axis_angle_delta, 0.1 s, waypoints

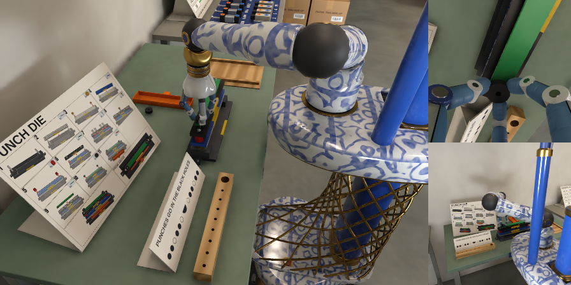R 422 119 955, 0 -1 -100, -99 13 0, 21, tips 0 -20 146, 16 9 145, -14 8 145. Base. Camera 233 854 1530, 15 -73 -66, -98 -20 0

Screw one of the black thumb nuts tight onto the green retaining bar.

position: 0.0 -0.1 0.1; rotation: 0.03 0.01 1.00 9.6; gripper: 2.0; thumb: 0.0 -0.1 0.0; index: 0.1 0.0 0.0; middle: -0.1 0.1 0.0
base: 0.0 0.1 0.0
